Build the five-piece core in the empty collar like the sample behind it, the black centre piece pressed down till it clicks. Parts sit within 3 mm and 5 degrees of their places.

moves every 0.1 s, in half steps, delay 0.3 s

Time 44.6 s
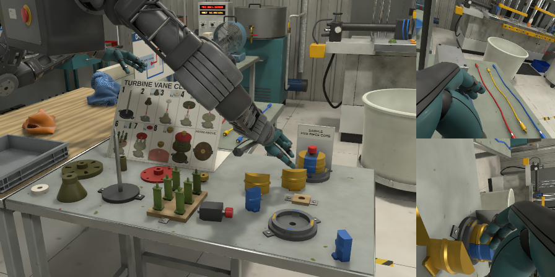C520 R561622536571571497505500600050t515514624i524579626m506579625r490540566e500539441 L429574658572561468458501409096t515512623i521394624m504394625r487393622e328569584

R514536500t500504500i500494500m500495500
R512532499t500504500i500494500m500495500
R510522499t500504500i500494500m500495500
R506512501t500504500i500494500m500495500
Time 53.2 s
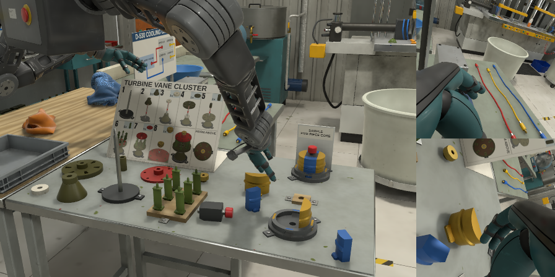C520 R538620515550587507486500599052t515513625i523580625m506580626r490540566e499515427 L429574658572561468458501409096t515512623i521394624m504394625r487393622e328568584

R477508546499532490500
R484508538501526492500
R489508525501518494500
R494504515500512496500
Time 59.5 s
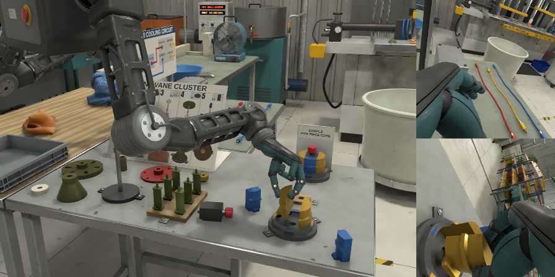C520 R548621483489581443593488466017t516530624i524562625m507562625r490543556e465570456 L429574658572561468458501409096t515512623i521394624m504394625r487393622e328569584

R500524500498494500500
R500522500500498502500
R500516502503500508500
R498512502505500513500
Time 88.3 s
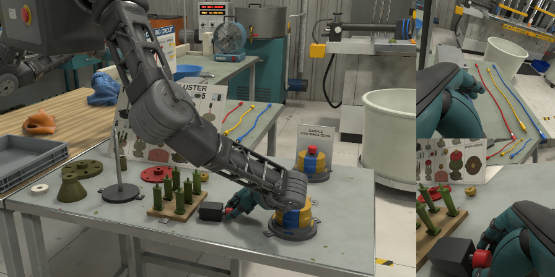C520 R514639491432572512517500599022t515528624i524565625m506564625r490540563e477554438 L429574659572561468458501409096t515512623i521394624m504394625r487393622e328569584

R484476498494504465500r500501497
R480474500492504463500
R480474502492504461500t503524491i498488496m499488494r500501497
R477476503490504461500t503528489i498486495m499486493r500501498
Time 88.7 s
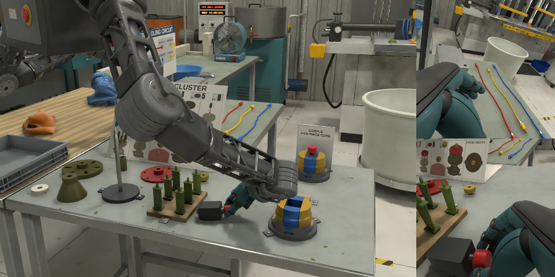C520 R512635491448585510519500598021t515528624i524565625m507564625r490541560e469548428 L429574658572561468458501409096t515512623i521394624m504394625r487393622e328569584

R475476503490506461500r500501498
R473478503490506463500r500501499
R471478505490504463500m499486494e423478487
R473474505492504465500t503529489i498485495e409492502
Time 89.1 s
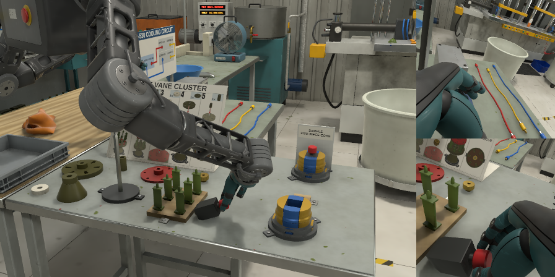C520 R509631491471595506522501598021t515528624i524565625m507563625r490542557e456539420 L429574658572561468458501409096t515512623i521394624m504394625r487393622e328569584

R475466505491504469500t504532486i497483494m498484492e400502515
R483448504493502475500e401506523
R490432503494502481500e406508530
R504422498496502485500t504532487e424512534
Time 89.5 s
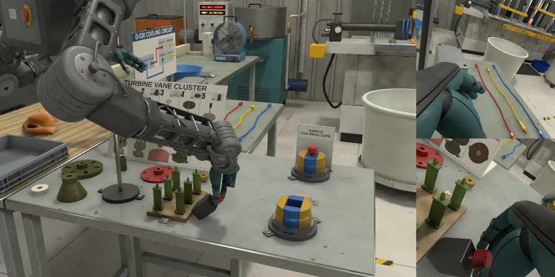C520 R505626492497600501526500597020t515529624i524565625m507563625r490543556e438537419 L429574658572561468458501409096t515512623i521394624m504394625r487393622e328568584

R521422494496502485500e443522540
R543436491494502481500e461540546
R560454487493502475500e478550550
R576472483491504471500e500546538
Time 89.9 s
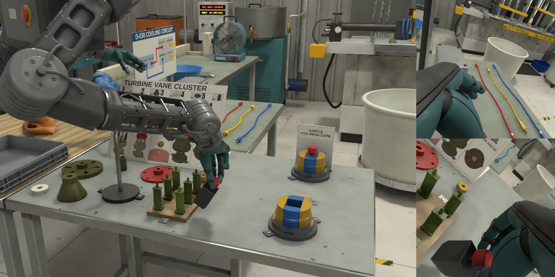C520 R504612492511599497528500596020t516529624i522565625m504563624r490543556e421539426 L428574658572561468458501409096t515512623i521394624m504394625r487393622e328569584

R587484478488504466500t502532487i499483494e516536522
R594490474486504462500
R593492476486504460500
R591494478488506462500
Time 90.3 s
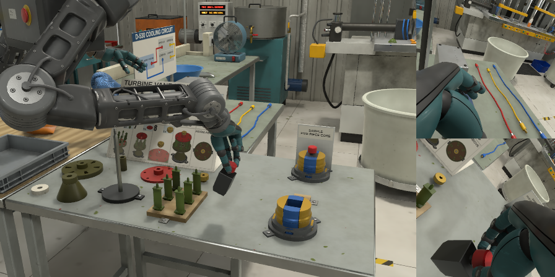C520 R521603488532594489530500595020t516529624i523565625m504563624r490543556e420548433 L429574659572561468458501409096t515512623i521394624m504394625r487393622e328569584

R587498480488504464500
R576500483488504468500
R564502485489504473500
R543502491494502481500
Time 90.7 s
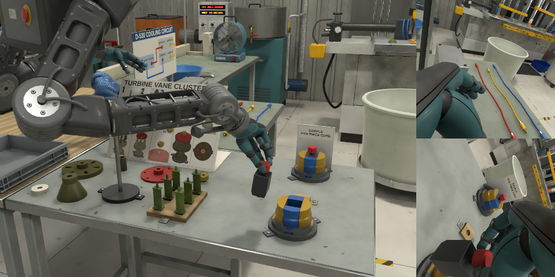C520 R539602483553583481533500594020t515529624i524565625m505563624r490543556e426555436 L429574658572561468458501409096t515512623i521394624m504394625r487393622e328569584

R527502493495500489500
hold
R504500500498500498500
R500500502500500498500
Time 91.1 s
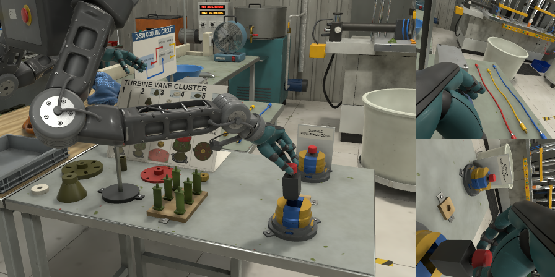C520 R551602481565572476535500594020t515529624i524565625m505563624r490543556e430558439 L429574659572561468458501409096t515512623i521394624m504394625r487393622e328569584

Rt502532487m501485494
hold
R500498498500500502500
R502498498501500506500e508502499
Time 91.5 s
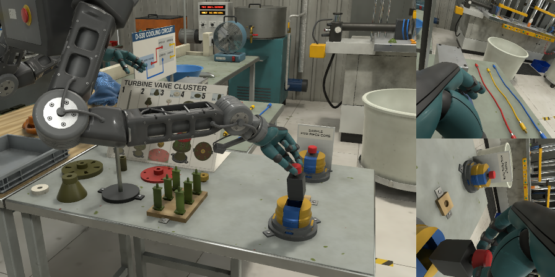C520 R552602480566570475535500594020t515529624i524565625m505563624r490543556e430558439 L429574659572561468458501409096t515512623i521394624m504394625r487393622e328569584

R504496498503498512500e519498492
R506500499502498516500
R506506499502498516500
R502516498503498512500
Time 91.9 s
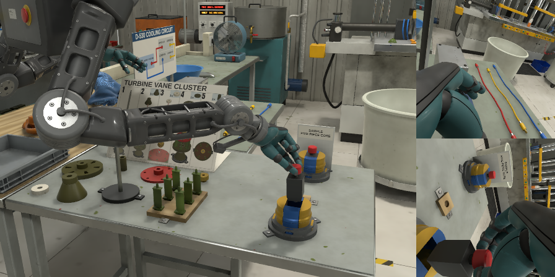C520 R552602480564573476535501594020t514529624i524564625m507564625r490543556e432558438 L429574658572561468458501409096t515512623i521394624m504394625r487393622e328569584

R500522500
R500530500
R500534500
R498546498t505531487i497483494m499483492
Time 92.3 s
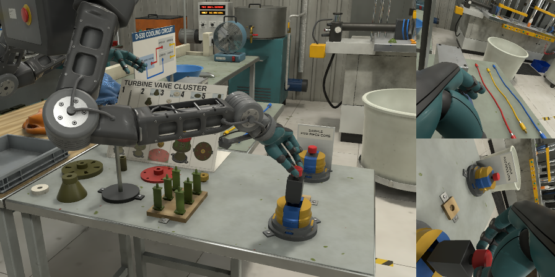C520 R553605480557579478533503594020t514529624i524564625m507564625r490543556e436558436 L429574658572561468458501409096t515512623i521394624m504394625r487393622e328568584

R493562493t509530488m499481491
R489572487t510530488i497485495m499481492
R490566485
R486562478t514521491m498479490
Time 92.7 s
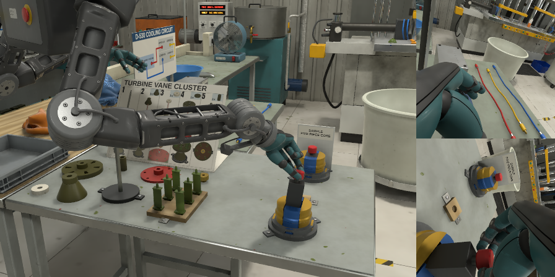C520 R554609482559578479533501594018t507532622i524564625m507567626r490543556e437559438 L429574659572561468458501409096t515512623i521394624m504394625r487393622e328568584

R483554474t515518493i497478493m498476489
R479550469
R480552467
R480554467e500500500
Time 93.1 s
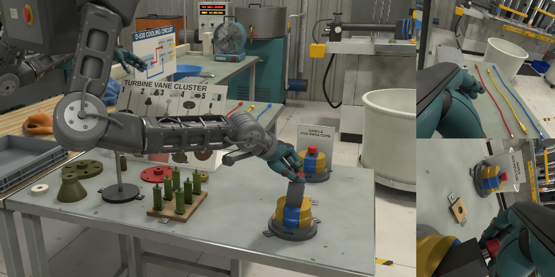C520 R555615484560578479533500595009t500546616i523569625m506571628r490543556e438560439 L429574659572561468459501409096t515512623i521394624m504394625r487393622e328568583

R478556465
R478556465
R478556463
Rt519514497i499478494
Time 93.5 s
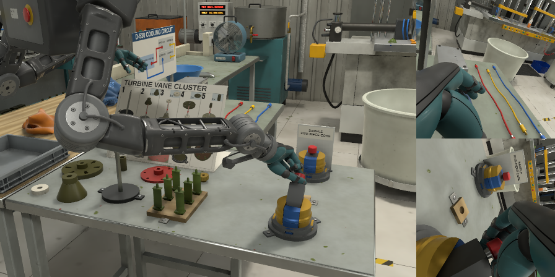C520 R556617485560577479533500594008t498547615i522568625m505572627r490543556e437561441 L429574659572561468458501409096t515512623i521394624m504394625r487393622e328568584

hold
hold
R481536470
R483524476
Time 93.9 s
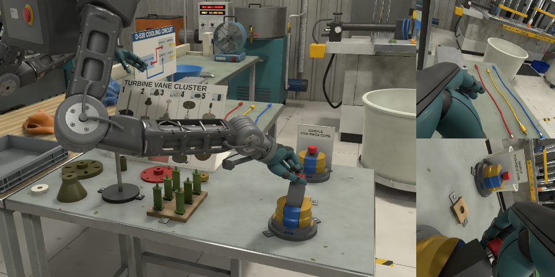C520 R556617485561577479533499594007t497548615i523568625m505572627r490543556e437561441 L430574659572561468458501409096t515512623i521394624m504394625r487393622e328568584

R486512482
R487500488
R489492489
R487488488t518516494i497481494
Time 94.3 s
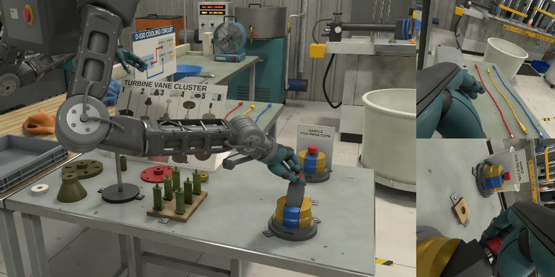C520 R556617485559578479533501594006t498548616i524567625m505571627r490543556e438562441 L429574659572561468458501409096t515512623i521394624m504394625r487393622e328569584

R487484486t516518492m500481492
R490480485
R492476485t513520491m501484493
R492474485t512523489i496483494m501486494e489492493
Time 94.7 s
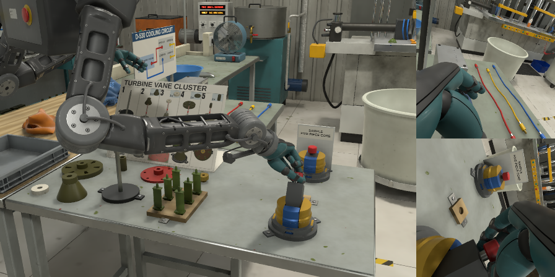C520 R555614484558579478533502594007t502543619i525565625m505565626r490543556e438561440 L429574659572561468458501409096t515512623i521394624m504394625r487393622e328569584

R493474487t510527487i496479494m500486495
R493480487t511520491i497482494m499488495
R495484489t508515493m499486493
R497488494m499485492
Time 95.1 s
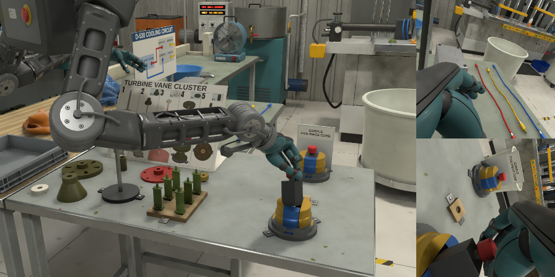C520 R553608482557579478533502594000t509547618i523558623m507556623r490543556e436559438 L429574659572561468458501409096t515512623i521394624m504394625r487393622e328569584

R500492498t507516492i499492497m498483492
hold
Rt503490507i501510504m498495501r500497510
R500502500m497494500
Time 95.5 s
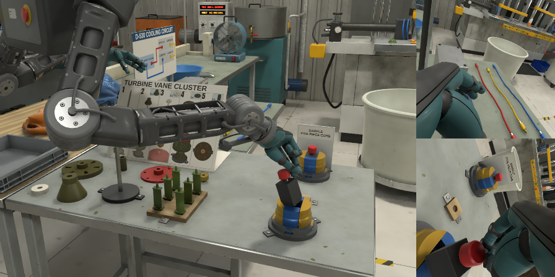C520 R553605480557579478533503594000t512551617i522550621m508557624r490543556e436558437 L429574658572561468458501409096t515512623i521394624m504394625r487393622e328569584

Rt502492505
Rt502503499i499496499m498492496r500500502
Rt503520491i498487496m498488493r500501498
R500500500t499498499i498507500m498507500r500500497
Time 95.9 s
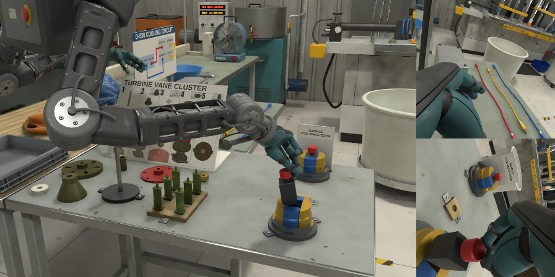C520 R553605480557579478533503594000t514543623i523558625m507554627r490540565e436558437 L429574658572561468458501409096t515512623i521394624m504394625r487393622e328568584

Rt497484501i498507500m499507500
Rt497482502i498507500m499507500
Rt498484501i499509500m499509500
Rt499490500i500510501
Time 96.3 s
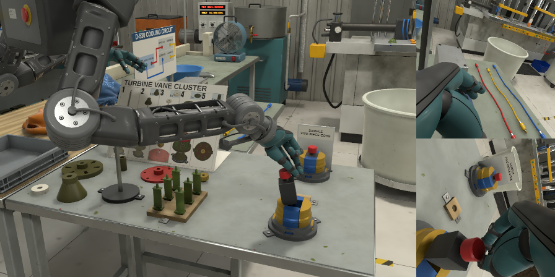C520 R553605480557579478533503594000t515545622i522558625m505554625r490540563e436558437 L429574658572561468458501409096t515512623i521394624m504394625r487393622e328569584

Rt500496500i500510501
Ri501510500
Ri500503500
Rt500501500i500499500
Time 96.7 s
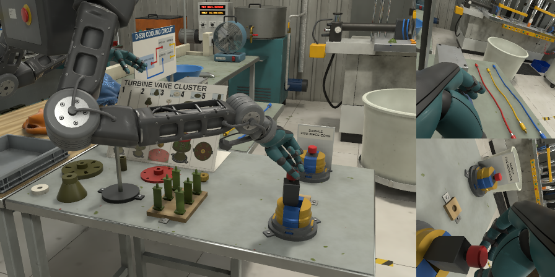C520 R553605480557579478533503594027t512525624i521569625m504564625r490540563e436558437 L429574658572561468458501409096t515512623i521394624m504394625r487393622e328569584

hold
hold
R502500498502500504500t503497500i502499500m502505500r500500503
R506500497505500511500t503492500i503503500m503512500
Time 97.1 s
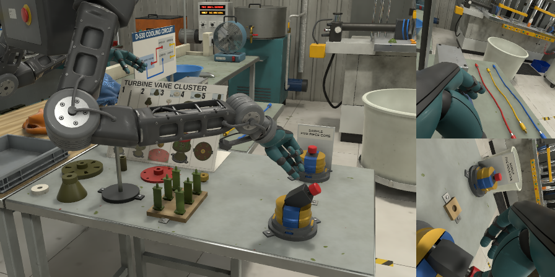C520 R553605480557579478533503594029t512525624i521573625m504565625r490540563e436558437 L429574658572561468458501409096t515512623i521394624m504394625r487393622e328569584

R515500494508502519500
R521500492513502526500m501506500
R525498493516502532500
R527498489516502536500
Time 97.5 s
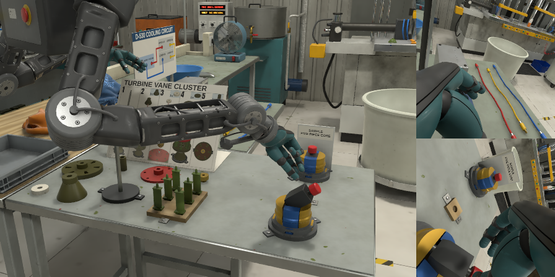C520 R553605480553582479533502594038t515520624i523574625m506573625r490540565e440557435 L429574658572561468458501409096t515512623i521394624m504394625r487393622e328568584

R527500489516502536500
R527500489518502536500
R527500489518502536500
R527500489516502536500
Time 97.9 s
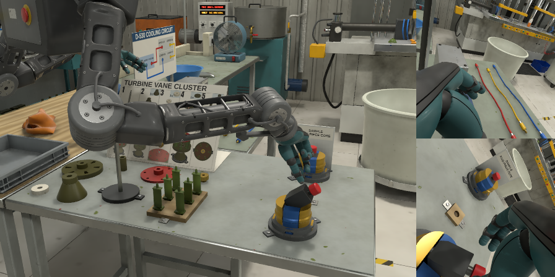C520 R558606478532594488534501594044t515517624i524576625m506576625r490540566e454555432 L429574658572561468458501409096t515512623i521394624m504394625r487393622e328569584

R525504491516502534500
R523508493515502530500
R517514494510502521500
R508520497505500513500
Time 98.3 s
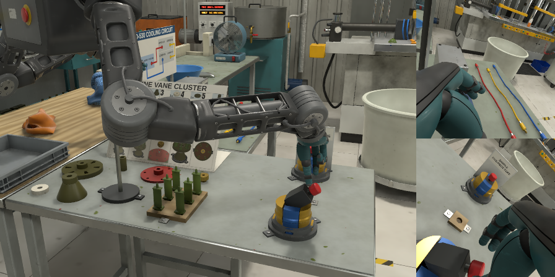C520 R563606476503600501535498593044t515517624i524576625m506576625r490540566e469553433 L429574658572561468458501409096t515512623i521394624m504394625r487393622e328569584

R502526498501500506500
R500526500
R500520500
R500512500
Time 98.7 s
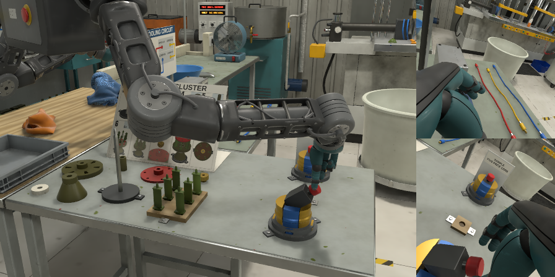C520 R565610476492600505536498593044t515517624i524576625m506576625r490540566e476552435 L429574658572561468458501409096t515512623i521394624m504394625r487393622e328569584

R500506500
hold
hold
hold
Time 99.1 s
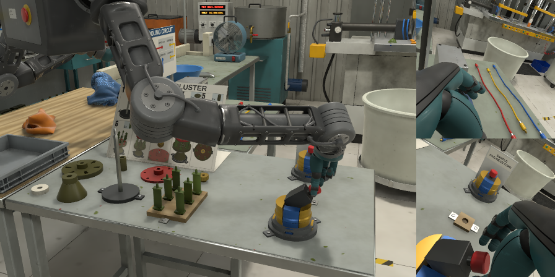C520 R565613476492600505536498593044t515517624i524576625m506576625r490540566e476553436 L429574658572561468458501409096t515512623i521394624m504394625r487393622e328568584

R500502498t500505500i500495500m500495500
R498504498
Ri500495500m500495500
Rt500503500i500495500m500495500
Rt500503500i500495500m500496500
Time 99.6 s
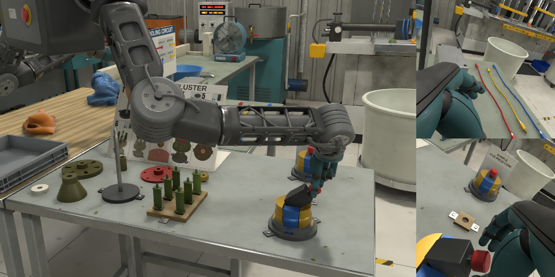C520 R565613475492600505536498593037t515521624i524572625m506573625r490540566e476553436 L429574658572561468458501409096t515512623i521394624m504394625r487393622e328569584

Rt500503500i500495500m500495500
Rt500503500i500495500m500495500
Rt500503500i500499500m500495500
Rt500504500m500495500
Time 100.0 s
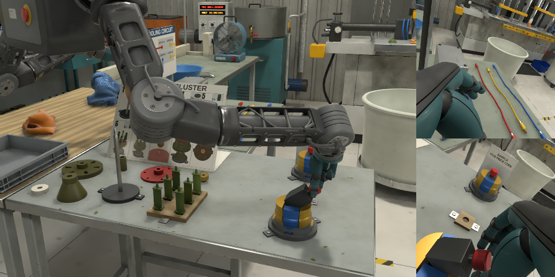C520 R565614475492600505536498593027t515525624i524566626m506566625r490540566e476553436 L429574658572561468458501409096t515512623i521394624m504394625r487393622e328569584

Rt500505499i499496499m500498499
Rt501519495i498489497m499492496r500501498
R500500500500500498500t503531488i498483494m499486492r500500497
R498496502499500494500t504534486i498482494m499484492r500500497
R496492504493500489500t504534485i497481493m499483492r500500497
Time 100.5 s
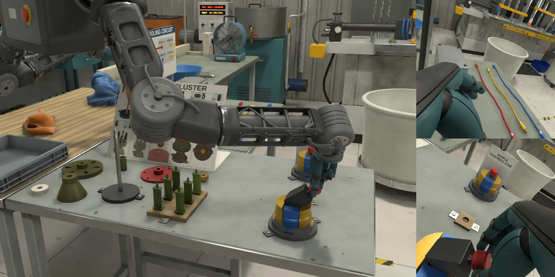C520 R565614475492600505536498593022t515527624i524564625m506564625r490540565e476553436 L429574658572561468458501409096t515512623i521394624m504394625r487393622e328569584

R491486505488498481500t504533486r500500497
R489482507485498472500r500500497
R485480506484500466500t504533486r500501497
R481482508484500462500
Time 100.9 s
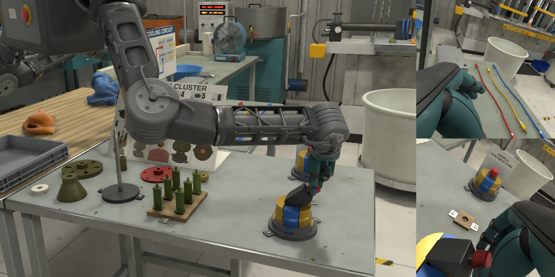C520 R564612476500600501536499593020t515528624i523564625m505563625r490540561e472554435 L429574658572561468458501409096t515512623i521394624m504394625r487393622e328569584

R479484508486500462500
R477486507486500462500r500501498
R477488507486500462500
R477494509486500464500
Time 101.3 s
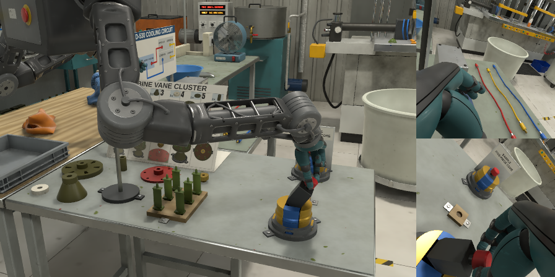C520 R561609477525596491535500594020t515528624i523564625m504563625r490541558e458555432 L429574658572561468458501409096t515512623i521394624m504394625r487393622e328569584

R481498508489500475500t503533486r500501499
R489498505492498483500
R496498502
R498498502498500496500
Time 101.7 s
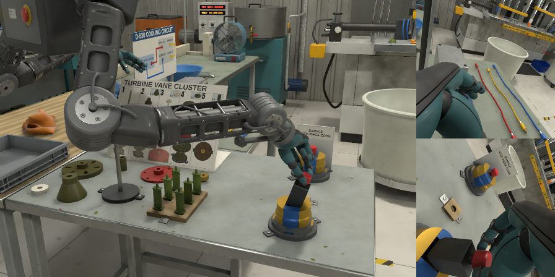C520 R557607478549585482535500593020t515528624i523564625m504563625r490543556e444557434 L428574659572561468458501409096t515512623i521394624m504394625r487393622e328569584

hold
hold
hold
R500500500498500498500
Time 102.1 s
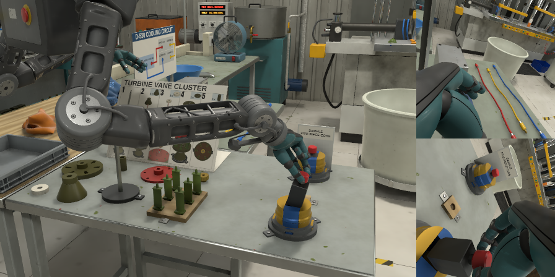C520 R556607479551584481535500594020t515528624i523564625m504563625r490543556e442557435 L429574658572561468458501409096t515512623i521394624m504394625r487393622e328569584

R496502504496498496500
R491504505495498491500
R489504505493498489500
R489504505493498487500
R489506505493498489500t502533486m501484493
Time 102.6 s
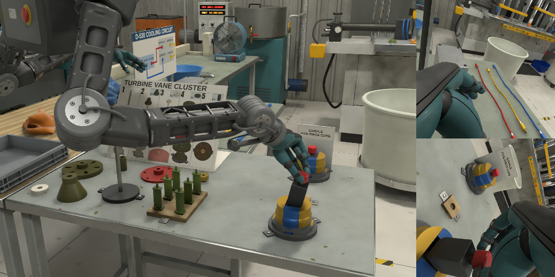C520 R556607479553582480534501594020t515528624i523564625m504563625r490543556e440557435 L429574658572561468458501409096t515512623i521394624m504394625r487393622e328569584

R491510505495498489500
R492510503495500491500
R494508503497500492500
R496508504
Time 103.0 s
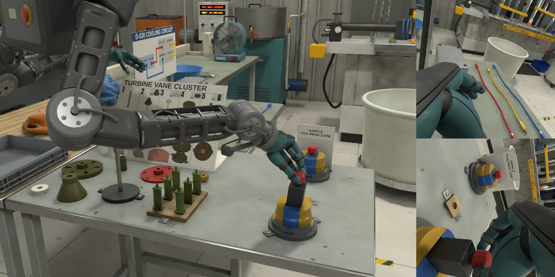C520 R554608480560577477533502594020t515528624i523564625m506563625r490543556e435558437 L429574658572561468458501409096t515512623i521394624m504394625r487393622e328569584

R496506500498500498500
hold
hold
hold
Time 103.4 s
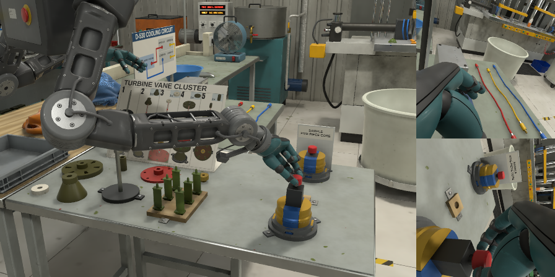C520 R553610481564573476533502594020t515528624i523564625m506563625r490543556e433559438 L428574658572561468458501409096t515512623i521394624m504394625r487393622e328569584

R500506498
R500514500
R500526500e501506508
R500536498e503508508
